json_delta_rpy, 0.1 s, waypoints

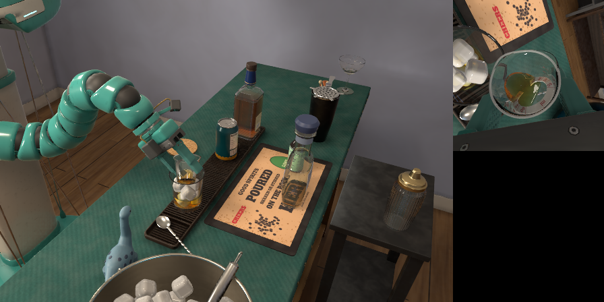R 834 -154 164, 70 6 -72, 71 -15 68, 56. Camera 1197 -767 722, -33 75 -58, 90 42 4

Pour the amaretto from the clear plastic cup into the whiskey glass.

{"arm": {"position": {"x": 3.3, "y": 4.6, "z": 0.0}, "rotation": {"roll": -9.5, "pitch": -0.2, "yaw": 10.0}, "grip": 0.47}}
